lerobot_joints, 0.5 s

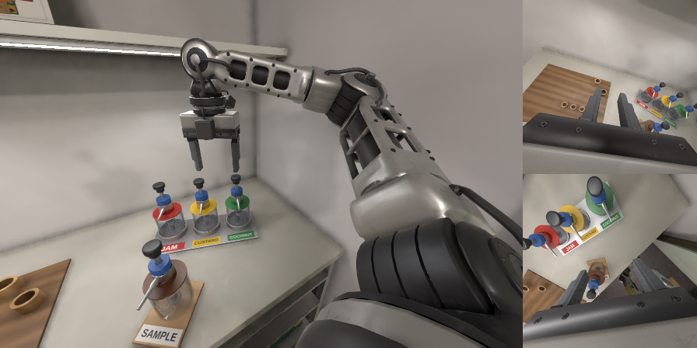R joints 125 53 -105 96 -68 102 96, 429 -273 1190, -1 0 -100, -80 -60 0, 79. L joints 131 70 -91 123 -94 71 47, 452 234 1313, 81 -22 -55, -22 -97 5, 30. Torso joints 471. Base. Head -48 29. Camera 101 -67 1371, 59 -65 -48, -74 -67 0
{"right_j1.pos": 125.3, "right_j2.pos": 53.2, "right_j3.pos": -104.6, "right_j4.pos": 96.0, "right_j5.pos": -67.6, "right_j6.pos": 102.0, "right_j7.pos": 95.7, "right_grip.pos": 72, "left_j1.pos": 131.5, "left_j2.pos": 70.1, "left_j3.pos": -90.7, "left_j4.pos": 122.8, "left_j5.pos": -94.0, "left_j6.pos": 71.0, "left_j7.pos": 47.0, "left_grip.pos": 27, "t1.pos": 470.8, "forward.pos": 0.0, "left.pos": 0.0, "turn_left.pos": 0.0, "pan.pos": -47.8, "tilt.pos": 28.6}

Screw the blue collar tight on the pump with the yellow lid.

{"right_j1.pos": 125.3, "right_j2.pos": 53.2, "right_j3.pos": -104.6, "right_j4.pos": 96.1, "right_j5.pos": -67.6, "right_j6.pos": 102.0, "right_j7.pos": 95.7, "right_grip.pos": 72, "left_j1.pos": 131.4, "left_j2.pos": 72.0, "left_j3.pos": -90.7, "left_j4.pos": 124.4, "left_j5.pos": -96.5, "left_j6.pos": 72.3, "left_j7.pos": 46.5, "left_grip.pos": 27, "t1.pos": 470.9, "forward.pos": 0.0, "left.pos": 0.1, "turn_left.pos": 0.0, "pan.pos": -47.7, "tilt.pos": 28.6}
